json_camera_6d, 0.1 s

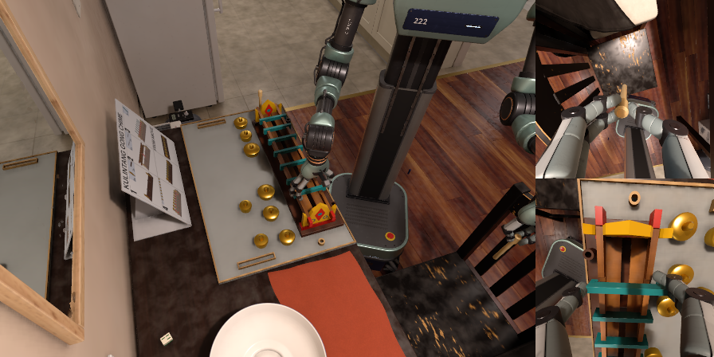R 144 36 1170, 0 63 77, -92 31 -25, 97, tips 0 -59 146, 12 46 148, -12 65 146. L 656 156 948, 0 63 77, -100 -3 3, 6, tips 0 11 145, 12 -13 146, -12 -12 146. Base. Camera 1800, 0 -63 -77
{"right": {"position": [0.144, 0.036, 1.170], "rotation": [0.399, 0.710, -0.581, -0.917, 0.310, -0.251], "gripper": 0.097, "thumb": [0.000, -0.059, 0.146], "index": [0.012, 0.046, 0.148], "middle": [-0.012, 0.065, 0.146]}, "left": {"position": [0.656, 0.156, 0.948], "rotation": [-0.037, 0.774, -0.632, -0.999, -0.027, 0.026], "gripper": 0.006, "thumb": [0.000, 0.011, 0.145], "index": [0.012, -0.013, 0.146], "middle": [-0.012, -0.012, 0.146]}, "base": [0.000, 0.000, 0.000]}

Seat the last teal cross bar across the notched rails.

{"right": {"position": [0.144, 0.036, 1.170], "rotation": [0.401, 0.708, -0.582, -0.916, 0.311, -0.253], "gripper": 0.085, "thumb": [0.000, -0.056, 0.146], "index": [0.012, 0.053, 0.147], "middle": [-0.012, 0.054, 0.147]}, "left": {"position": [0.656, 0.155, 0.948], "rotation": [-0.037, 0.774, -0.632, -0.999, -0.026, 0.026], "gripper": 0.000, "thumb": [0.000, -0.002, 0.139], "index": [0.012, -0.002, 0.142], "middle": [-0.012, 0.000, 0.141]}, "base": [0.000, 0.000, 0.000]}
